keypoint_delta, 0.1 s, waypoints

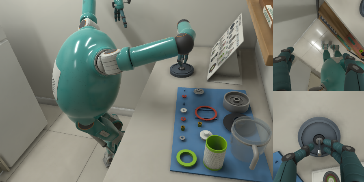R 218 700 1186, 0 100 -1, 53 1 85, 23, tips 0 -20 145, 12 21 146, -12 21 146. L -147 489 1407, 0 100 0, 40 0 -92, 126, tips 0 75 145, 12 -74 147, -12 -74 147. Base. Camera 767, -6 60 80, 100 9 0

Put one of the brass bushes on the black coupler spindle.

R501442448503501492496501505t500498500i500501500m500501500 L500500500 B500500500
